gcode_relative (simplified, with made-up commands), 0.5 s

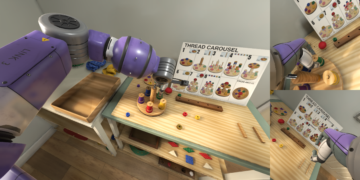R 534 -345 231, 0 0 -100, 99 17 0, 12, tips 17 28 106, 18 66 108, 6 43 74, -10 40 66. L 586 12 76, 0 1 -100, -100 0 0, 15, tips 16 -25 125, 16 -66 126, 7 -44 63, -10 -43 56. Base. Head 20 43. Camera 190 28 436, 69 24 -68, 33 -94 0

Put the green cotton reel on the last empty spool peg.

T1 G91 G1 X0.0 Y0.0 Z0.0 A0.0 B0.0 C0.0 S12.4
T2 G91 G1 X0.0 Y0.0 Z0.0 A0.0 B0.0 C0.0 S26.0
T2 M100 (thumb) 0.0 10.2 0.1
T2 M100 (index) -0.3 -11.4 -0.7
T2 M100 (middle) 0.0 1.0 4.0
T2 M100 (ring) 0.0 1.0 4.1
